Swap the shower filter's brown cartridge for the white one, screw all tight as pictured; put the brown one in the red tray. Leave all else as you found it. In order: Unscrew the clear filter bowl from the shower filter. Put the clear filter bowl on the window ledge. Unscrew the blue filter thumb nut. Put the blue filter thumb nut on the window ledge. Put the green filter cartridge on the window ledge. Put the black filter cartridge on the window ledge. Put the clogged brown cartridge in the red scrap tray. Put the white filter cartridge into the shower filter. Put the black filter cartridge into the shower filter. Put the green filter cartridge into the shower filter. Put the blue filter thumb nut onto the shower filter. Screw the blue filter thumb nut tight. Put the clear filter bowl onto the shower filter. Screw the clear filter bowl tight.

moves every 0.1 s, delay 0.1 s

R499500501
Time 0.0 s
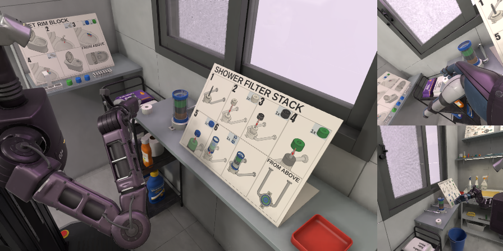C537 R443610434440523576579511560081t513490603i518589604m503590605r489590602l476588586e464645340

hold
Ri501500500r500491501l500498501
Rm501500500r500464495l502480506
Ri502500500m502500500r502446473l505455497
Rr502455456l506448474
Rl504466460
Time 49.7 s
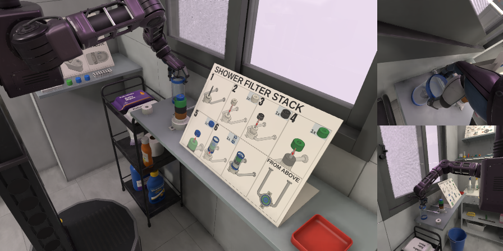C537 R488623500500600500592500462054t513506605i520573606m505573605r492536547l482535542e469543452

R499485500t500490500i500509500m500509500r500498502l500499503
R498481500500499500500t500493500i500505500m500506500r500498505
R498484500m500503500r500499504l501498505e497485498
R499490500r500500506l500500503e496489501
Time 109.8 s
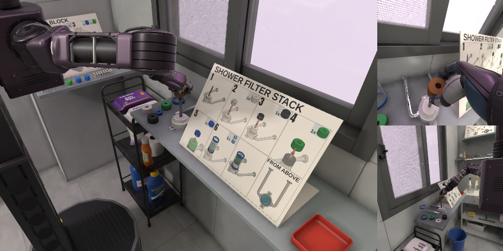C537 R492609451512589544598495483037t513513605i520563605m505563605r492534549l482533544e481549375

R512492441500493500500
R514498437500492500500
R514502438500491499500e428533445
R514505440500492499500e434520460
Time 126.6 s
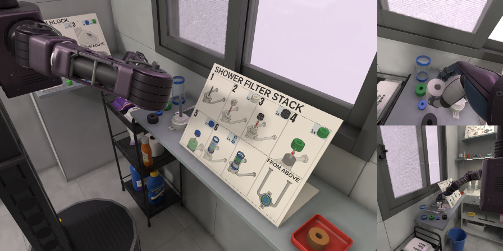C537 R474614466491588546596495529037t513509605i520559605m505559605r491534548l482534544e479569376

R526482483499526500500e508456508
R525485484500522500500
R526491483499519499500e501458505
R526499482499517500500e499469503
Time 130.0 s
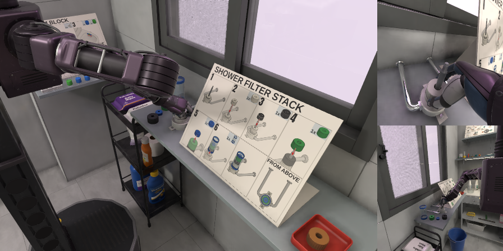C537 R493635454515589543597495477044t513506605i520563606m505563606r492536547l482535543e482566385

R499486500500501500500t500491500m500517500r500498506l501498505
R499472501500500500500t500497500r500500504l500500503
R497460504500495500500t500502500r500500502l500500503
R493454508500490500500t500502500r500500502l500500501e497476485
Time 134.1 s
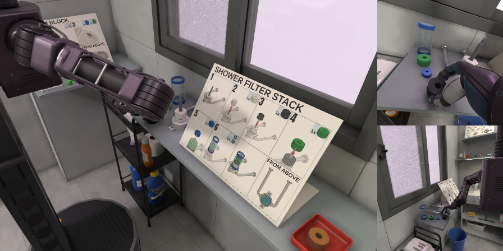C537 R464645461490589544595495532038t513512605i520563606m505563605r492534552l482533548e478579382

R504471499t501514498i499494499r500500498l500500498
R509457498r500500498
R516449497r500500498l500501498e500465479
R524447495500501500500r500500498e496462476
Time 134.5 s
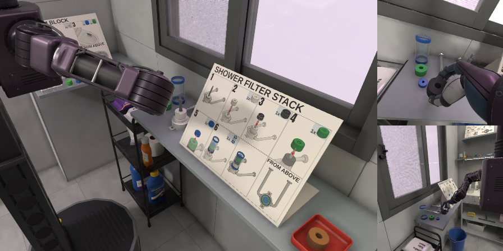C537 R466631460490590544595495532038t513512605i520563605m505562605r492534550l482533546e478573378

R531447494500510500500t501516498i499493499m500492498r500501498l500501498e496466480
R533452493500520500500
R529464494500522500500t501517497m500491498
R522477496500519500500i499492498r499501499l500501499
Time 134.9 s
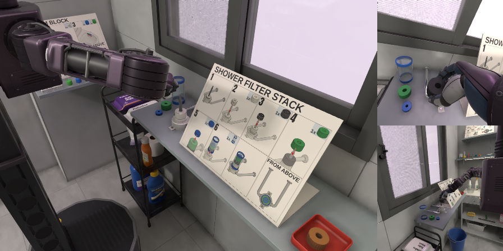C537 R480610457498589545599495514037t513513605i520563606m505562605r492535548l482534543e478559371

R519484497499517500500
R520492496499517500500m500491497
R521504496500517500500e506465522
R518512497500515499500e507470521
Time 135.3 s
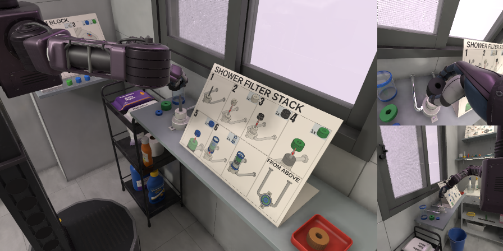C537 R489605455508590544599496489037t513513605i520563605m505562605r491535547l482535543e479554374

R510513498499509499500e504488517
R502510499e502499509
R499504500500501500500
R498500500
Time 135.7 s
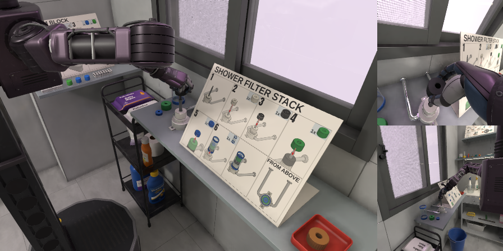C537 R493610454514590542597495478037t513513605i520562605m505562605r491536547l482535543e481547381

hold
hold
R498501501
R497504501
R497509501
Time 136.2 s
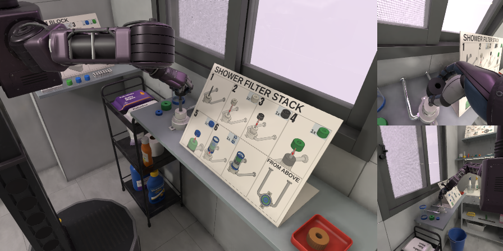C537 R493610454514590542597495478037t513513605i520562605m505562605r491536547l482535543e481547381

R498514500
R499519500
R499523500
R499527501
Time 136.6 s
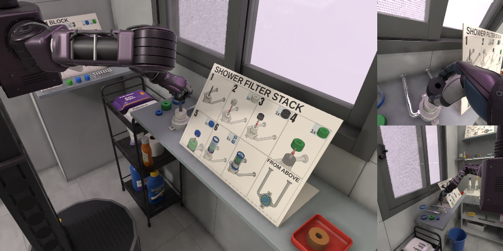C537 R492616454514590542597495478037t513512605i520562605m505562605r491536547l482535543e482550383

R499527501
R499522501
R499514501e498520496
R499507501e498515494
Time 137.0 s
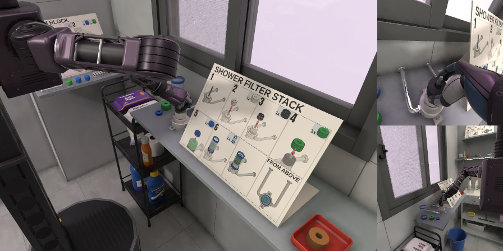C537 R492627454514590542597495478037t513512605i520562605m505562605r491536547l482535543e483557386

hold
hold
R499500501
Rt500513498i500495500m500493499
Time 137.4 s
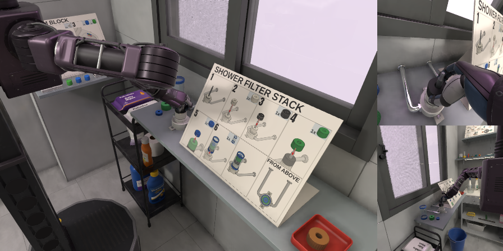C537 R492629454514590542597495478037t513512605i520562605m505562605r491536547l482535543e482560384

Rt500505500i500498500m500498500
Rt500499500i500501500m500501500
R499500501500501500500t500497500i500503500m500503500
Rt500495500i500505500m500505500
Rt500484499i500517500m500519500r500500503l501498502
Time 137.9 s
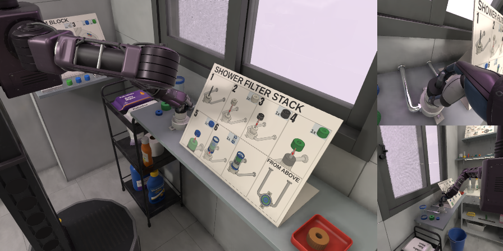C537 R492629454514590542597495477041t513511605i520564605m505564605r491536547l482535543e482560385

R500498500i500516500m500518500r500499503l500499502
R499486500500501499500t500490500m500513500r500499506l500498505e501486502
R498473502t500497500r500500504l500499503
R493468512499498500500r500500503e503462514
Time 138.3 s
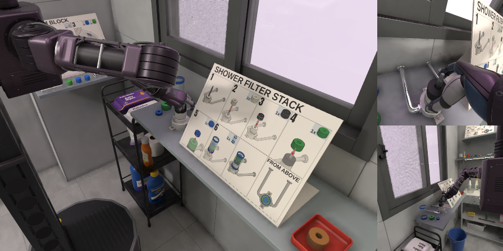C537 R492627454515589542597495477073t513496604i520581606m505582605r491535550l482534545e483558385

R487470523499496501500r500500502l501499502e503458531
R481479536498495500500e503464549
R476493545498494500500l501500501e502479557
R474507548498492500500r500500501l500500501e499495561
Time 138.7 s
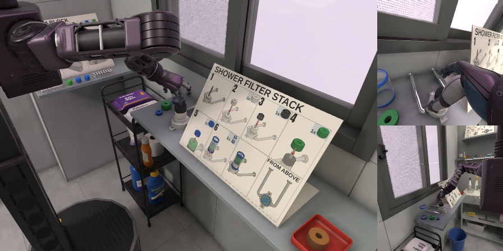C537 R488615462513590542598495481073t513496604i520582605m505583606r491534554l482532548e484544397

R475518546499492500500e497508556
R480527537499493500500l500500501e496518545
R485531527499495500500r500499501e496522534
R491527514500497500500
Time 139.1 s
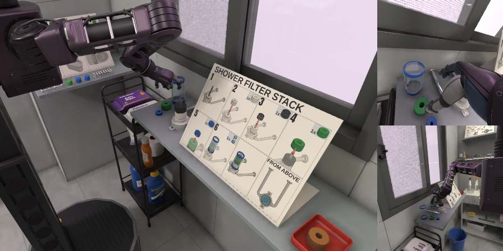C537 R478622481508591541600495492073t513496604i520582605m505583606r491534555l482532549e483546421

R495521506500498500500
R498514501
R499509500500499500500
hold
